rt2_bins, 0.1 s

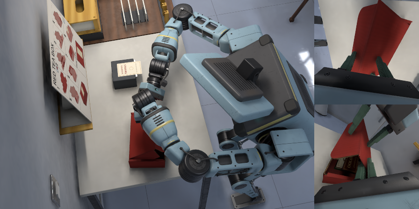R 534 -81 930, 43 84 -35, 67 -3 74, 7. L 517 -5 952, -11 1 -99, 98 -14 -11, 59. Base. Camera 566 789 2468, -5 -51 -86, -98 17 -5

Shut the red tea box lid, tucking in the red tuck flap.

0 128 128 128 128 128 128 255 128 128 128 128 128 128 121 128 128 128
